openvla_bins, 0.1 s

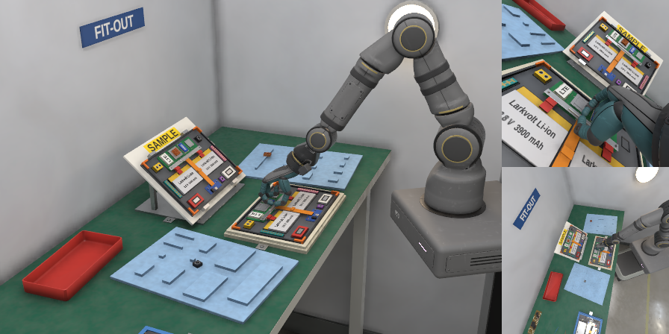R 57 98 1590, -5 97 25, -91 -15 39, 0, tips 16 31 91, 16 45 92, 5 38 53. Base. Camera 764, -3 -91 -41

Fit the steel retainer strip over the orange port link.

128 128 128 128 128 128 0 128 126 129 128 130 129 128 128 128 128 128 128
